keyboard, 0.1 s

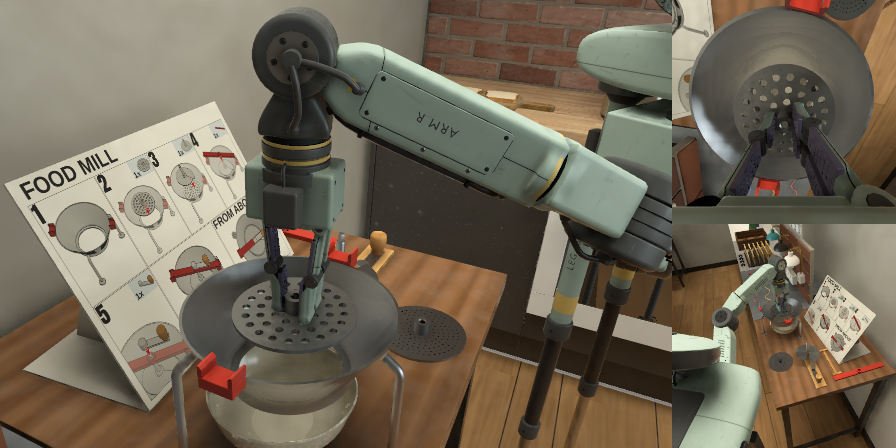R -29 321 489, 0 100 0, 97 0 -25, 20. Base. Camera 497, 2 44 90, 100 -4 0

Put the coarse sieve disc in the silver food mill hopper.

> x20
